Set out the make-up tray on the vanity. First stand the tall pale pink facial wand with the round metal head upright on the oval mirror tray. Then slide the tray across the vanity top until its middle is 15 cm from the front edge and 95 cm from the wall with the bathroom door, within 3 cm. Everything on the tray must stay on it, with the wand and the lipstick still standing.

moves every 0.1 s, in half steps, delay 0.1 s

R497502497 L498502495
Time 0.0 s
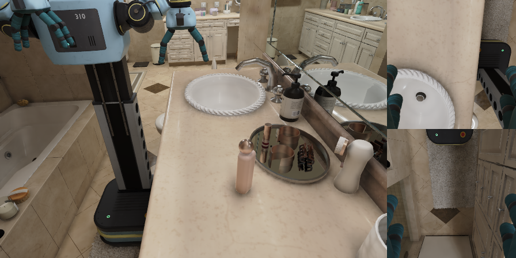C534 R396534419500600500600500501112t519434631i519566631m481566631r481434631e330470453 L493549425500600500400500499112t519566631i519434631m481434631r481566631e512498496

R497502497 L499502496500498500500
L510508491499492497500e503508516
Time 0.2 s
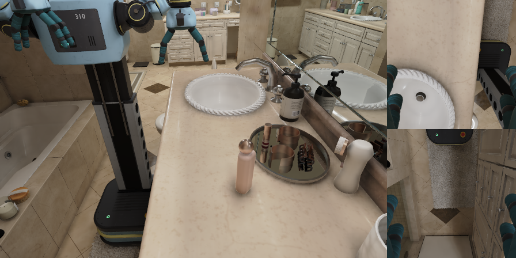C534 R396534419500600500600500501112t519434631i519566631m481566631r481434631e330470453 L493549425500600500400500499112t519566631i519434631m481434631r481566631e511498496

L526520486495482496500e507520515
L548536479492470493500e515538516
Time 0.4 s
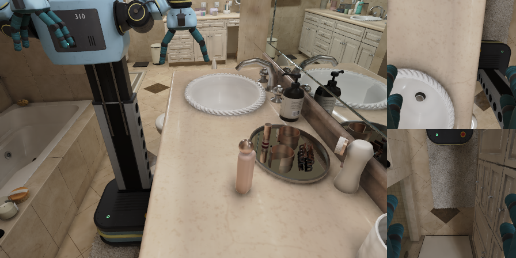C534 R396534419500600500600500501112t519434631i519566631m481566631r481434631e329470453 L494550424500600499400500497112t519566631i519434631m481434631r481566631e512498496

L566554469487458489500e522554516
L578572460484446486500e525570507
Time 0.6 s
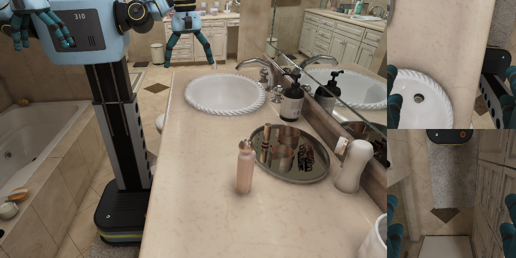C534 R396534419500600500600500501112t519434631i519566631m481566631r481434631e330470453 L499554422502600496401502485112t519566631i519434631m481434631r481566631e514503497

L582588449479440482500e526584499
L578600437476436479500e524590487
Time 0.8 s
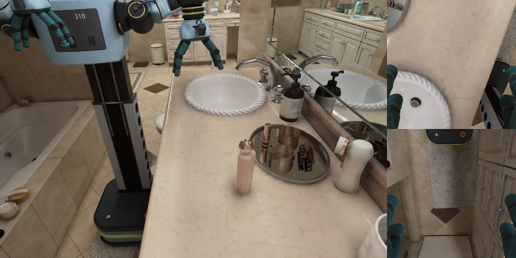C534 R396534419500600500600500501112t519434631i519566631m481566631r481434631e330470453 L505558420506600493404504473112t519566631i519434631m481434631r481566631e515507497

L565606419473438473500e520586469
L550604403469442468500e514582450
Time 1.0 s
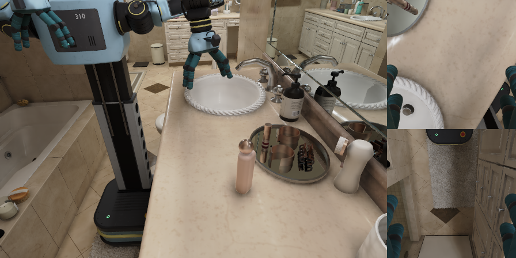C534 R396534419500600500600500501112t519434631i519566631m481566631r481434631e329470453 L512567415512599489410506456112t519566631i519434631m481434631r481566631e518515495

L530592387463450461500e508570435
L513570375454458456500e499560425
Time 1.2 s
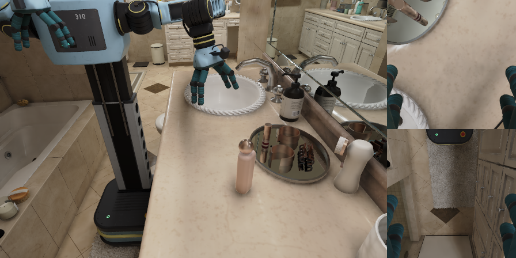C534 R396534419500600500600500501112t519434631i519566631m481566631r481434631e329470453 L516575408523596484419510442112t519566631i519434631m481434631r481566631e519522490

L497542367449470454500e495550420
L483514364443480452500e489540419
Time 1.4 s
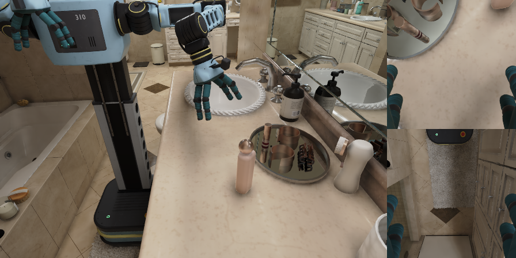C534 R396534419500600500600500501112t519434631i519566631m481566631r481434631e329470453 L518580398536590477428512432112t519566631i519434631m481434631r481566631e519528484

Re498494506 L473488367440490453500e483500422
L469468378439496457500e484482431
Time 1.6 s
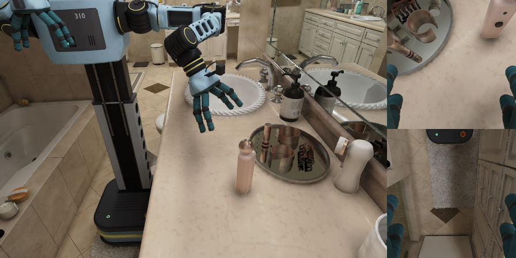C534 R396534419500600500600500501112t519434631i519566631m481566631r481434631e329469453 L517581387549581468434510426112t519566631i519434631m481434631r481566631e518533476

L470454394444502461500e485468441
Re498494506 L472450411451506465500e486470455
